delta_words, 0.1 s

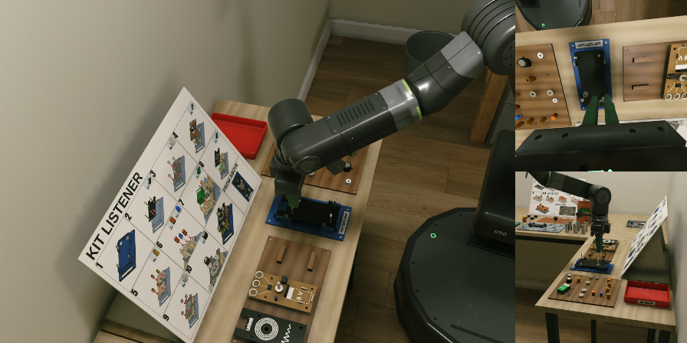R 9 917 661, 0 100 0, -31 0 -95, 11. Camera 995, -6 78 63, 100 8 0

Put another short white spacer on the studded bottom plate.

R left 1 near 3 tipaway 0 close 11
